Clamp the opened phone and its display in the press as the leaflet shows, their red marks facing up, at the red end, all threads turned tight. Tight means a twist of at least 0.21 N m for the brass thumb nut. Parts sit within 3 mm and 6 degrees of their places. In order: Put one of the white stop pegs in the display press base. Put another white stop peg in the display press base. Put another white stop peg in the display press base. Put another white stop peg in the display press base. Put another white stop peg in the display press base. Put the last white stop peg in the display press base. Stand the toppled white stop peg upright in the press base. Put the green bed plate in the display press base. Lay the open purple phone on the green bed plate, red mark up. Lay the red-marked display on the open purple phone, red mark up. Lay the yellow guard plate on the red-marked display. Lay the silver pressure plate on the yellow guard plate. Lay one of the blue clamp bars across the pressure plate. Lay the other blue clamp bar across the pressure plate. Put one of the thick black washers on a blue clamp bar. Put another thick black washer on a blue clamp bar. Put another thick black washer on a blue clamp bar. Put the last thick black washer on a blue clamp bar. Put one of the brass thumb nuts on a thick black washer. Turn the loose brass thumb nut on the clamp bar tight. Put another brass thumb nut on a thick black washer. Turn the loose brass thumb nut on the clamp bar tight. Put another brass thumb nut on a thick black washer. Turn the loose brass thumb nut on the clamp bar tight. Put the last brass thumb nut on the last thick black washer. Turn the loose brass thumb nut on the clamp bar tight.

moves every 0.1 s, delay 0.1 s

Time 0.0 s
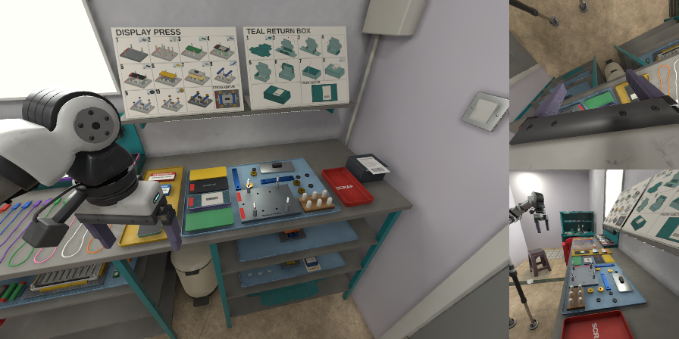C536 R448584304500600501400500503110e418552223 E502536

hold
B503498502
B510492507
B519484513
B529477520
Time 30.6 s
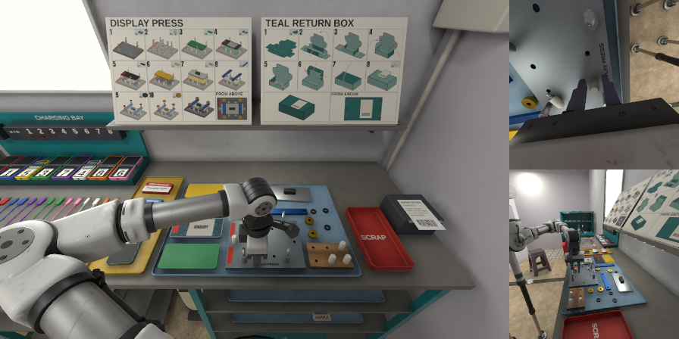C538 R499639326499600501501501400029e419573287 E500538

R500482500
R501468500
R504459500
R514462499
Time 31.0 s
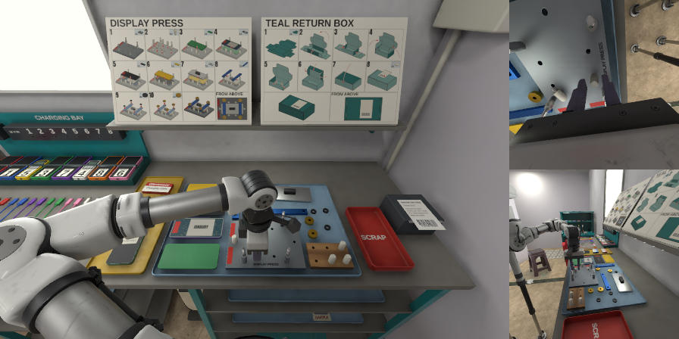C538 R500632326500600501501501400029e419570286 E500538

R526473498
R543486497
R557495496499501500500
R565500496
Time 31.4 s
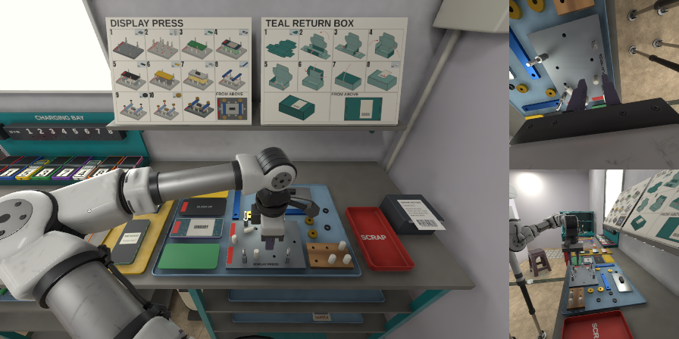C538 R510620326500600501501501400029e426562294 E500538

R566501496
R563501495
R557503495
R544511497
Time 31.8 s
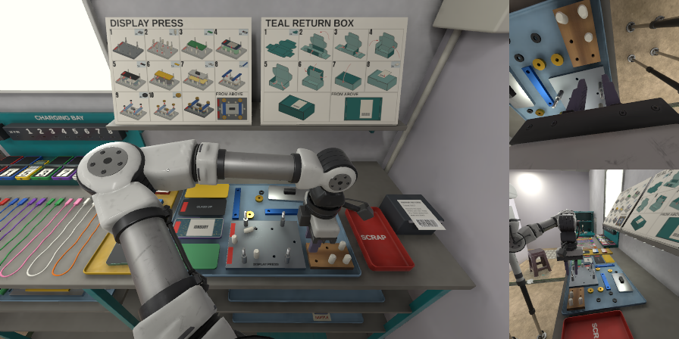C538 R537620324499600500500500400029e448556315 E500538

R530519499500501500500
R514520500
R505516500
R500509499
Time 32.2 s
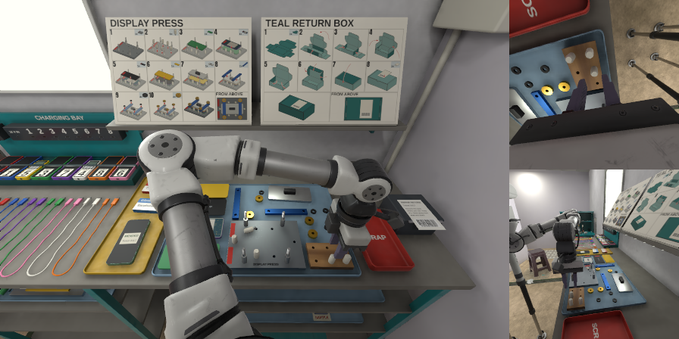C538 R551626323499600500499500400029e462557324 E500538

hold
R500500500
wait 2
R500505500
R500512500500499500500
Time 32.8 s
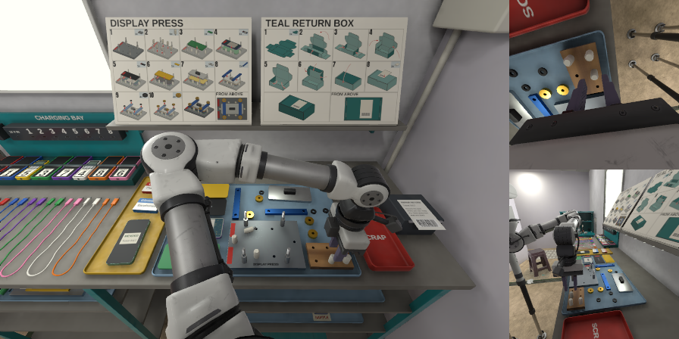C538 R551629323499600500499500400029e462558325 E500538

R500518500
R500521500
R500518500
R500512500500500500478
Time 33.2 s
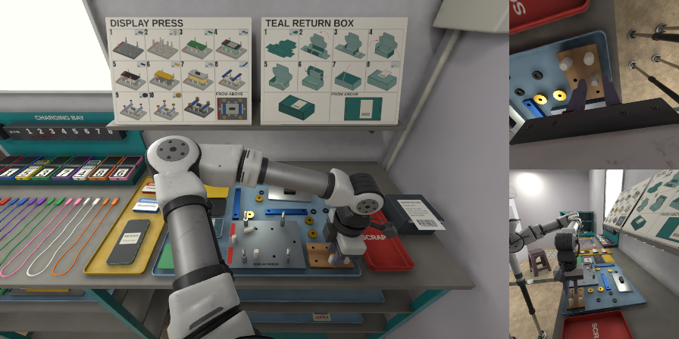C538 R551635323499600500500500400029e463561326 E500538

R500506500
hold
hold
hold
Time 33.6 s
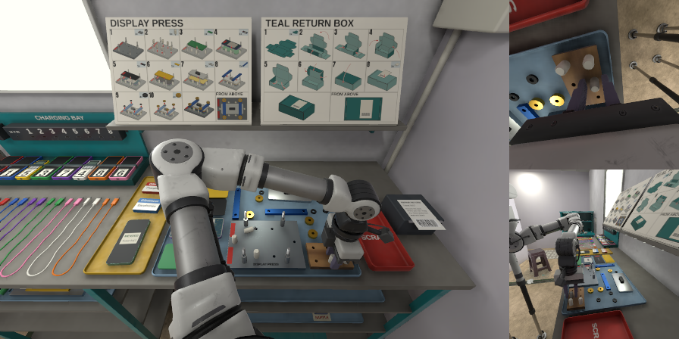C538 R551639323499600500500500400021e463562326 E500538

hold
R500499500
R500493501
R500484501
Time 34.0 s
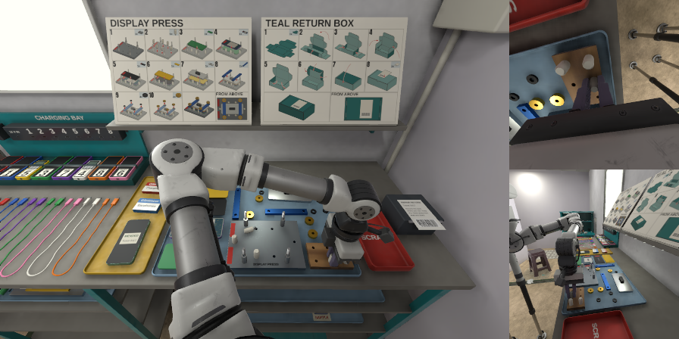C538 R551638323499600500500500400015e463562326 E500538

R500471500
R499461501
R494459504
R487463508
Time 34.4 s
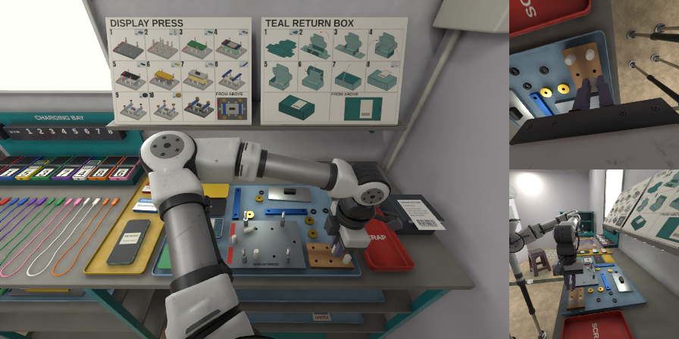C538 R551625324499600500500500400015e462557324 E500538

R474476517500500500500
R461489527
R451497533
R447500536
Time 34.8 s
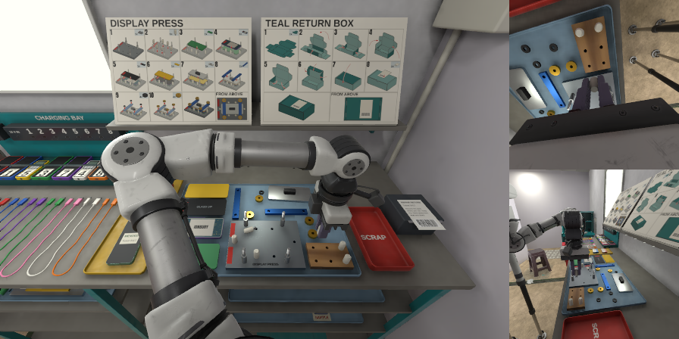C538 R538616332500600500500500400015e452555318 E500538

R448501536500499500500
R451503533
R462511526
R473521519
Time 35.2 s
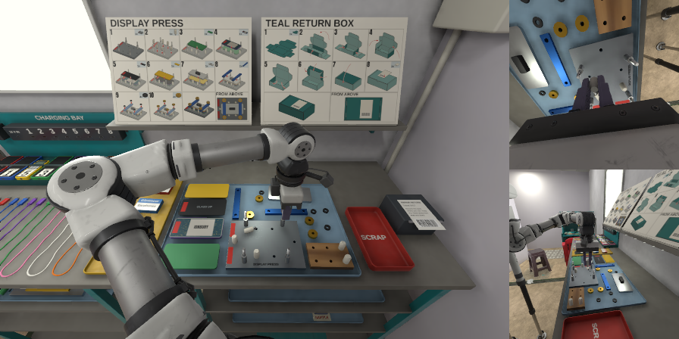C538 R517617346500600499501499400015e437559308 E500538

R486531510
R495536504
R500530500e497518503
R501519500
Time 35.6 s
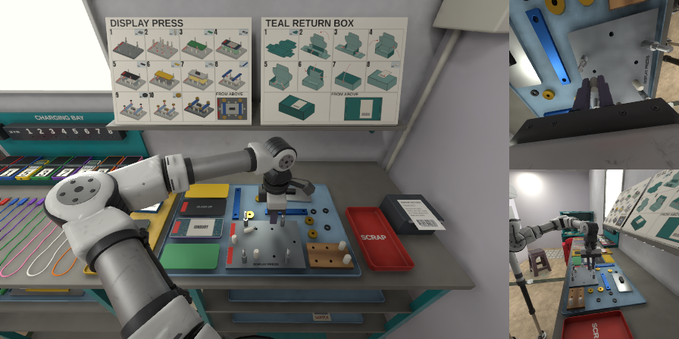C538 R511630349499600499501499400015e433566306 E500538

R500508499
R500503499
R500500500
hold
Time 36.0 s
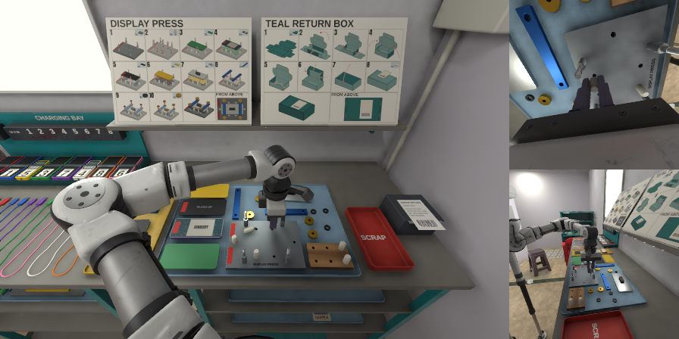C538 R512634349499600500500500400015e433569306 E500538

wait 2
R500501500
R500503499501500500500
R501505499
R501506499
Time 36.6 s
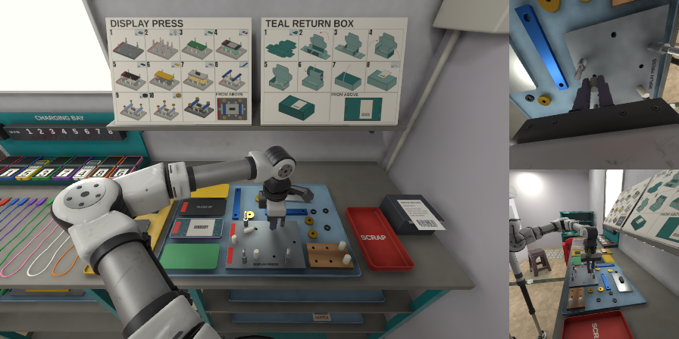C538 R512635349499600500500500400015e433569306 E500538

R500506500
R500506500
R500505500
R500506500
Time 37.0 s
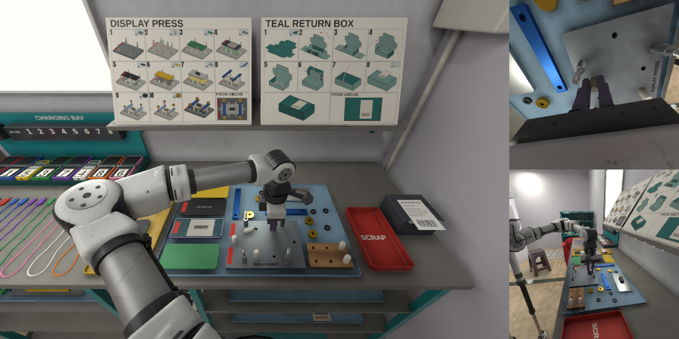C538 R512637349499600501501501400015e433571307 E500538

R500507500
R500508500
R500509500
R500510500
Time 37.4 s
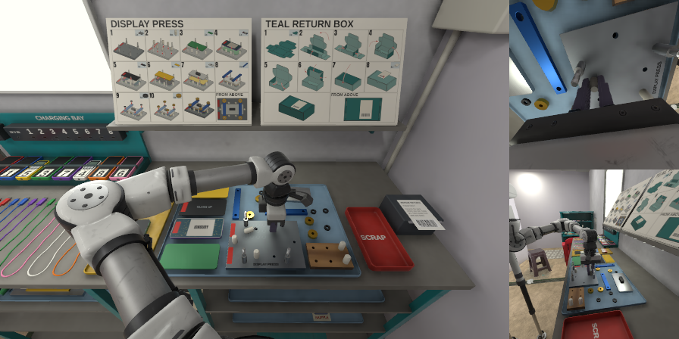C538 R512638349499600501501501400015e433571307 E500538

R500510500
R500511500
R500512500
hold
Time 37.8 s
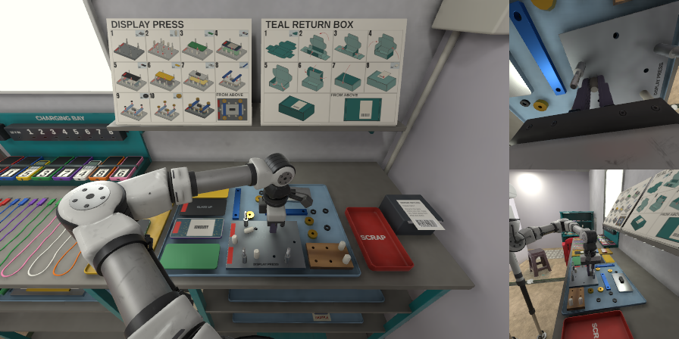C538 R512639350499600501501501400015e433572308 E500538

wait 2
R500505500
R500502500500500500514
R500501500
hold
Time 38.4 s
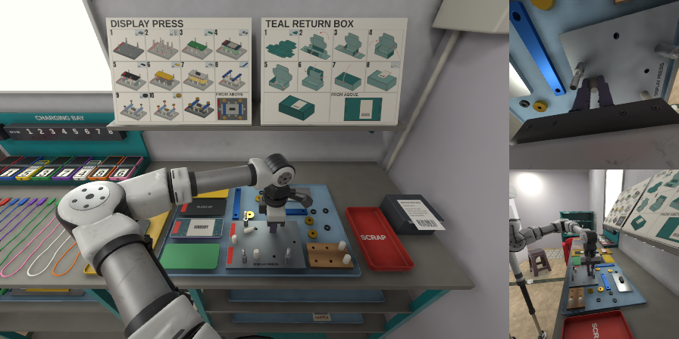C538 R512639349499600501501501400015e433572307 E500538

R500500500
R500498500
R500491500
R500482500
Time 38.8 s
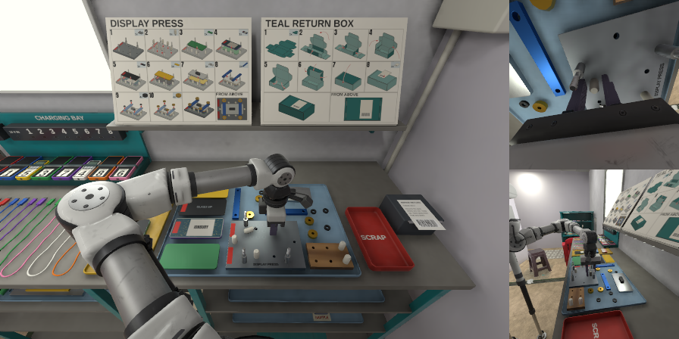C538 R512639349499600501501501400029e433572307 E500538

R501468500
R503459499
R513463495
R526475491
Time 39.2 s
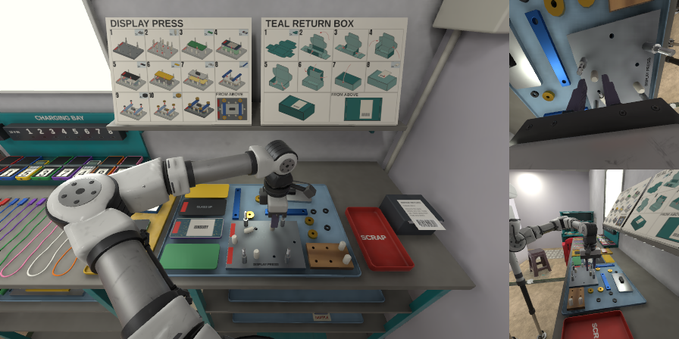C538 R512627349499600501501501400029e433566306 E500538

R543488486
R555496482
R562500479499501500500
R562500479
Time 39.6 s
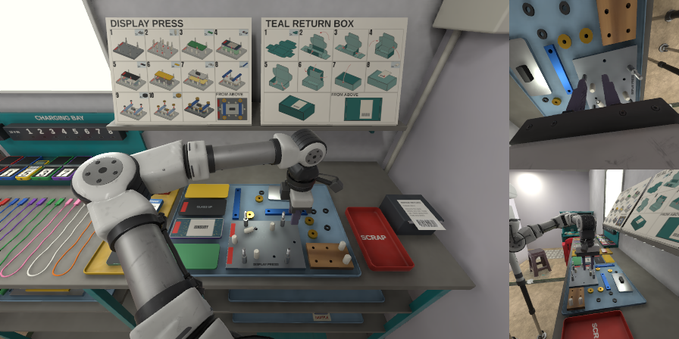C538 R529620344499600501501501400029e444560314 E500538

R560500481
R554503482
R541511486
R527519491
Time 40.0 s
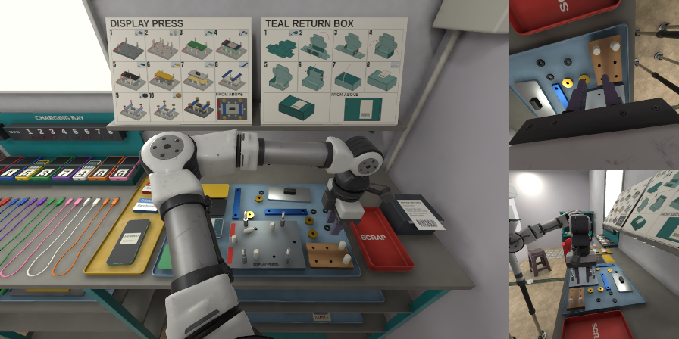C538 R554621336499600500500500400029e465558326 E500538

R514520496
R505516499
R500509500
R500503500
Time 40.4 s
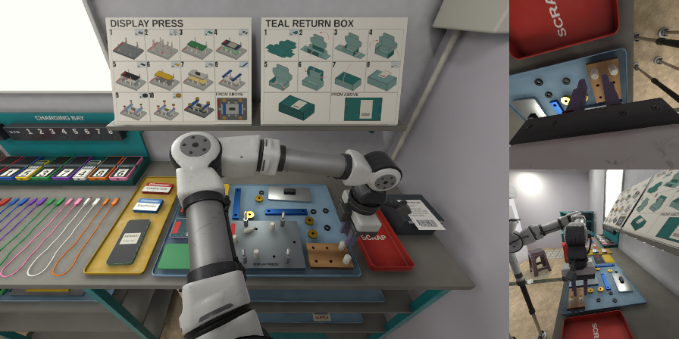C538 R561628333499600500500500400029e472561329 E500538

hold
hold
R500505500500501500500
R499511500
R499519500
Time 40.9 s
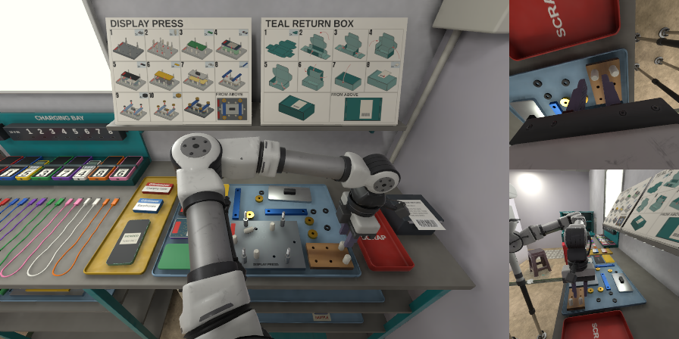C538 R561630333500600500499500400029e472561329 E500538

R500522500
R500518499
R500512500500500500478
hold
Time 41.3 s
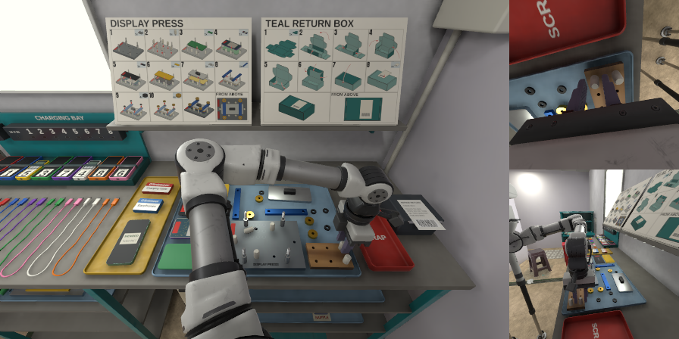C538 R561637333499600500499500400029e472565330 E500538

R500502500
hold
hold
hold
